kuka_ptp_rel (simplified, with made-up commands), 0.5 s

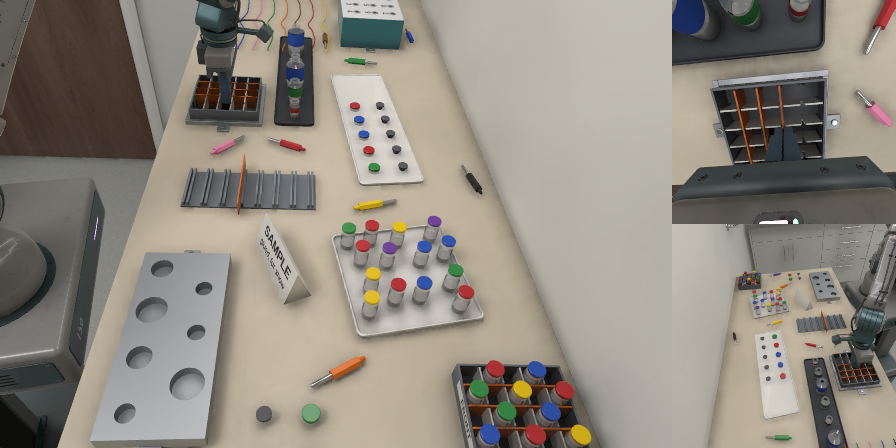R joints -50 36 -1 95 1 49 58, 413 412 30, 0 1 -100, -18 -98 -1, 1. Torso joints 478. Camera 403 -495 587, 20 66 -72, 97 -22 7

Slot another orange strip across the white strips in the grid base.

PTP_REL {A1 0.02, A2 0.03, A3 0.02, A4 -0.30, A5 0.00, A6 0.56, A7 -0.01}
GRIP(15.9)
